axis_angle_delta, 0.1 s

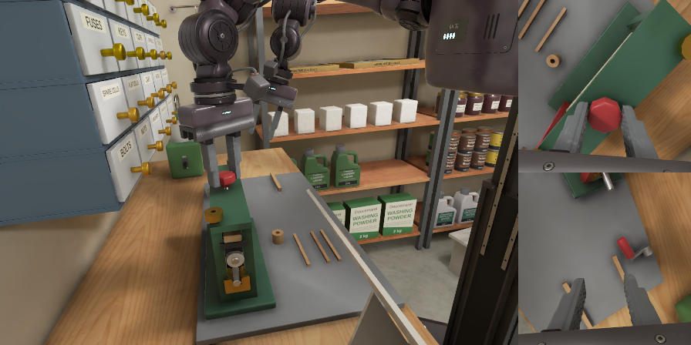R 492 -193 196, 34 3 -94, 89 -34 31, 39. L 596 47 190, 0 0 -100, 82 57 0, 34. Base. Camera 596 495 371, -12 -92 -38, -99 16 -7

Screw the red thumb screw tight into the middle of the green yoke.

right position: 0.0 0.0 0.0
left position: 0.0 0.1 0.0; rotation: 0.00 0.00 -1.00 24.0; gripper: 3.1
base: 0.0 0.0 0.0
